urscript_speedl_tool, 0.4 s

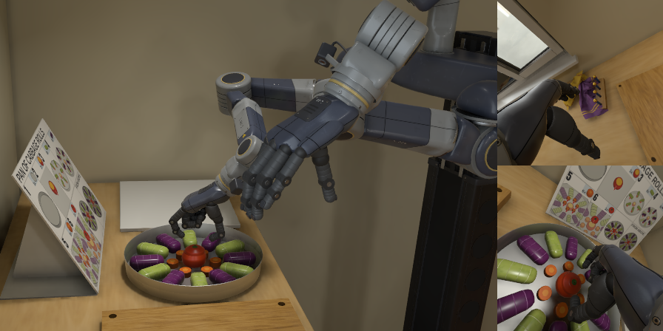R -84 604 1241, -3 100 0, -100 -3 8, 35, tips 14 12 111, 15 81 112, 6 43 69, -10 41 60, -22 40 55. L 69 289 724, 0 100 0, 91 0 42, 96, tips 15 12 123, 21 -106 124, 4 -106 125, -13 -107 122, -28 -104 102. Base. Camera 675, 2 32 95, 100 -5 0

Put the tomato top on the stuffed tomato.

speedl(in_tool([-0.059, -0.087, -0.153, 0.00, 0.00, 0.00]), a=5) # right
rq_move(161) # right
set_thumb([0.000, 0.000, 0.000]) # right
set_index([0.000, 0.000, 0.000]) # right
set_middle([0.000, 0.003, 0.007]) # right
set_ring([0.000, -0.002, 0.015]) # right
set_little([0.002, -0.002, 0.011]) # right
speedl(in_tool([0.000, 0.000, 0.000, 0.00, 0.00, 0.00]), a=5) # left
rq_move(0) # left
set_thumb([0.000, 0.000, 0.000]) # left
set_index([0.000, 0.000, 0.000]) # left
set_middle([0.000, 0.000, 0.000]) # left
set_ring([0.000, 0.000, 0.000]) # left
set_little([0.000, 0.000, 0.000]) # left
set_base([0.000, 0.000, 0.000])
